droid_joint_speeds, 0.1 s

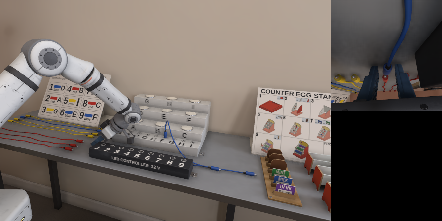R joints -44 40 93 39 81 38, 314 445 15, -73 16 -67, -21 -98 -1, 24. Torso joints 314. Base. Camera 584 -418 427, 4 96 -29, 100 -3 3

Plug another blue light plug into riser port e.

[-0.02, 0.00, -0.03, -0.05, 0.02, 0.10, 1.00, -0.001, 0.000, 0.000, 0.00]
